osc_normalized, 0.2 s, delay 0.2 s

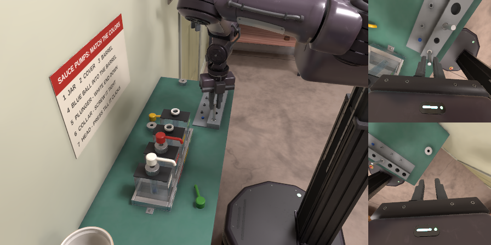R 485 -343 991, 0 1 -100, 65 -76 -1, 25. L 355 -52 827, 1 0 -100, -92 -39 0, 16. Base. Camera 277 792 1434, 17 -76 -63, -98 -22 0

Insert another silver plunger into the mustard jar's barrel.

[0.000, 0.000, 0.000, 0.000, 0.000, 0.000, 0.55, -0.001, 0.003, 0.016, 0.000, 0.000, 0.000, 1.00, 0.000, 0.000, 0.000]
